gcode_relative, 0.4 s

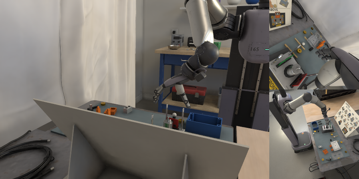R 488 -270 893, 1 0 -100, 3 -100 0, 81, tips 13 -19 99, 18 96 101, 3 97 101, -10 97 98. Base. Camera 1098 -103 1146, -85 -43 -31, -45 89 0

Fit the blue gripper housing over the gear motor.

G91 G1 X-58.1 Y37.5 Z-27.3 A-0.3 B0.0 C-33.9 S80.6
M100 (index) -0.1 -2.5 1.1
M100 (middle) 0.0 -1.0 -0.1
